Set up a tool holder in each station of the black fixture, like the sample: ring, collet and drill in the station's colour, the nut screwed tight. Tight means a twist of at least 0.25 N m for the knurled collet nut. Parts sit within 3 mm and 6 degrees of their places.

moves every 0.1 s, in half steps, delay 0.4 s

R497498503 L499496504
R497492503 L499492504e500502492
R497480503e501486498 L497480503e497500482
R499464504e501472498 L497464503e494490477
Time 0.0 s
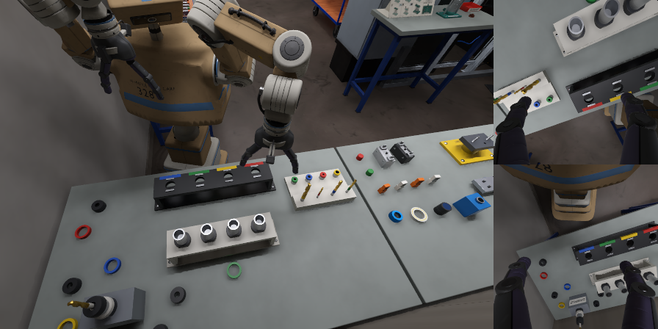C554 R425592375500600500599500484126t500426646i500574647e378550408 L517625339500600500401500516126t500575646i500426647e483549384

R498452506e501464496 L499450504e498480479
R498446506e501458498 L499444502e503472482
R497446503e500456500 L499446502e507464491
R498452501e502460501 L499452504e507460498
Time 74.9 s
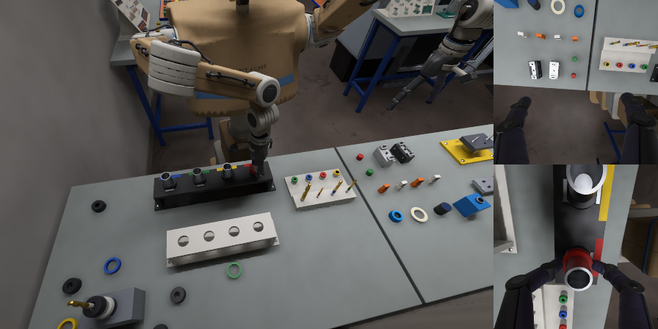C554 R511656359499600500479500598041t500474646i500531646e465560350 L624602383500600500405500469126t500575646i500426647e574532403

hold
Rt500497500
hold
hold
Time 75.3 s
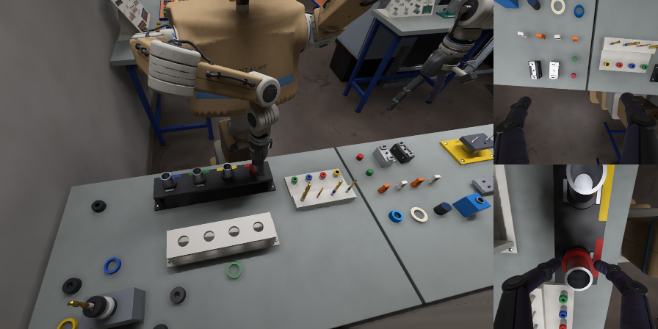C554 R511656359499600500479500598049t500469646i500535646e465560350 L624602383500600500405500469126t500575646i500426647e574532403

R498482501
R498464501t500499500
R496442501501500498500
R496432501
R498438501501500498500
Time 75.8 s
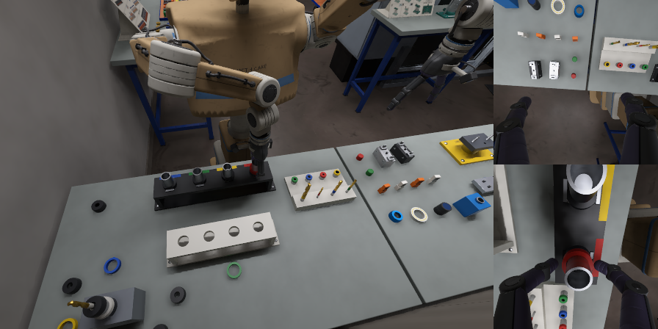C554 R511656359499600500479500598052t500466646i500534646e465560350 L624602383500600500405500469126t500575646i500426647e574532403

R497456503
R498474501
hold
hold
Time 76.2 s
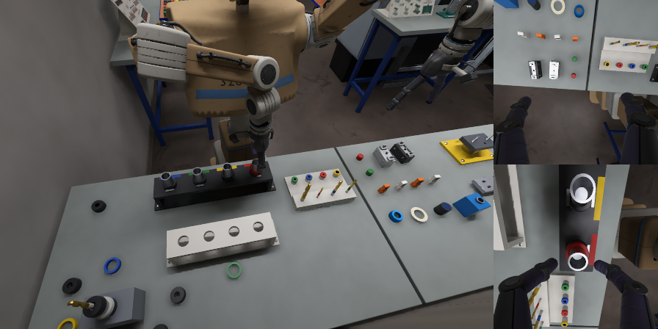C554 R511643359500600500479500598052t500466646i500534646e461552352 L624602383500600500405500469126t500575646i500426647e574532403

hold
B500498503
B498490513
B496479528
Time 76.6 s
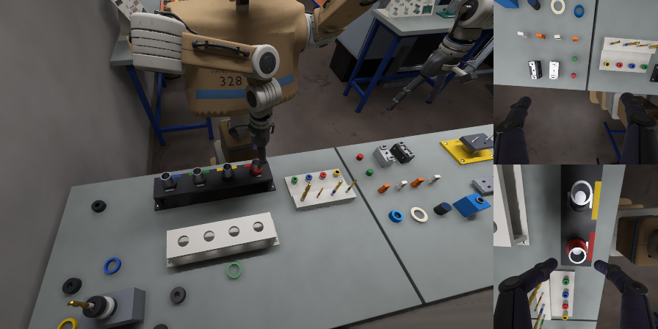C554 R511640359500600500479500598052t500466646i500534646e460550352 L624602383500600500405500469126t500575646i500426647e574532403

B495469543
B494461554
B493454564
B493450570
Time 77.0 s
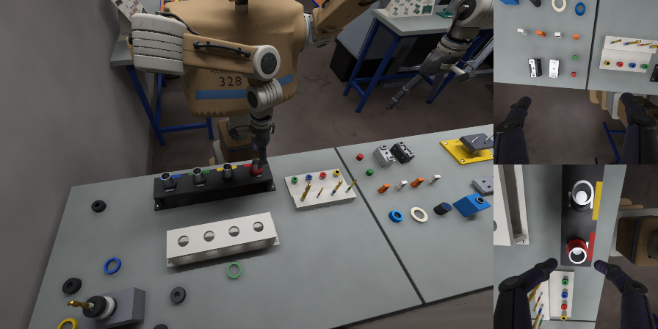C554 R510640359500600500475499597052t500466646i500534646e459550350 L623603387499600500406499465126t500575646i500426647e570532405

B493448573
B493448573
B493450569
B493457559
